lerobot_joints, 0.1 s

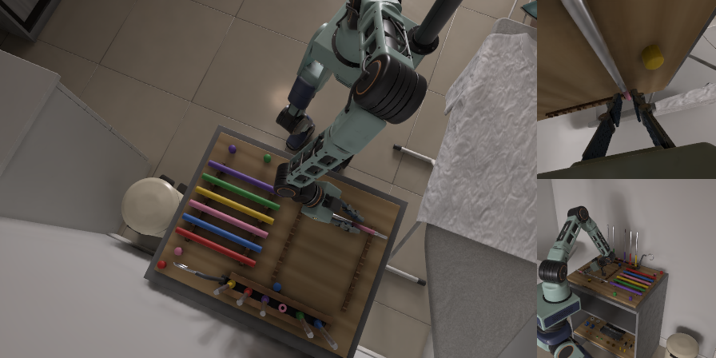R joints -31 54 -26 111 86 71 19, 415 283 52, -18 74 -64, -97 -23 0, 23. Torso joints 394. Base. Camera 647 159 1100, -17 -14 -97, -60 80 -1
{"j1.pos": -31.3, "j2.pos": 54.0, "j3.pos": -25.8, "j4.pos": 111.5, "j5.pos": 85.5, "j6.pos": 70.9, "j7.pos": 19.3, "grip.pos": 17, "t1.pos": 394.0, "forward.pos": 0.0, "left.pos": 0.0, "turn_left.pos": 0.0}

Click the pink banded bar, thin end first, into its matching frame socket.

{"j1.pos": -30.9, "j2.pos": 55.1, "j3.pos": -25.3, "j4.pos": 111.1, "j5.pos": 86.2, "j6.pos": 70.5, "j7.pos": 18.5, "grip.pos": 17, "t1.pos": 393.9, "forward.pos": -0.1, "left.pos": -0.2, "turn_left.pos": 0.0}
